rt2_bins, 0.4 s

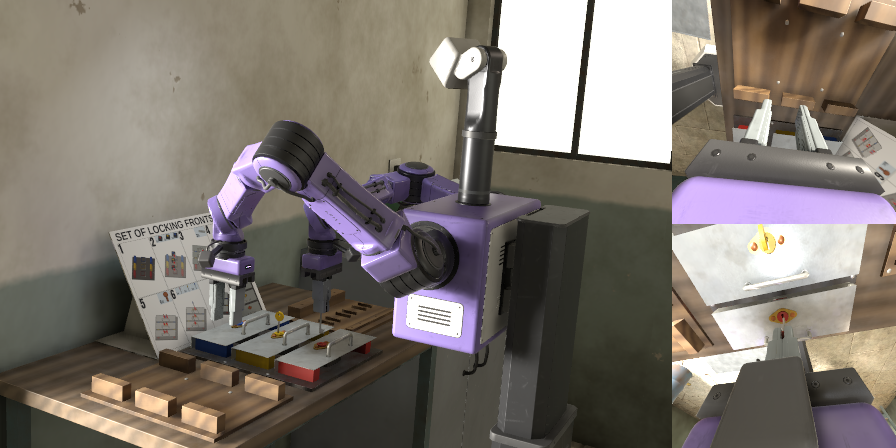R 394 -40 124, -4 -1 -100, -4 -100 1, 3. L 450 241 158, 0 0 -100, 100 -5 0, 36. Base. Camera -502 1572 667, 47 -86 -19, -87 -48 6

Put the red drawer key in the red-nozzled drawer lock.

0 128 128 122 129 130 128 254 128 128 128 128 128 128 158 128 128 128
